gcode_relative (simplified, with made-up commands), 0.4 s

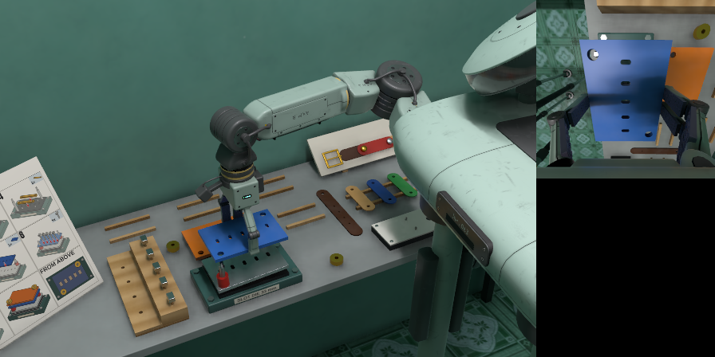R 495 353 906, 0 0 -100, 99 13 0, 104. Base. Camera -557 571 1774, 80 -21 -57, -29 -96 -5

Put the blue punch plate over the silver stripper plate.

G91 G1 X0.1 Y1.6 Z-15.0 A-0.3 B-0.4 C0.0 S90.1
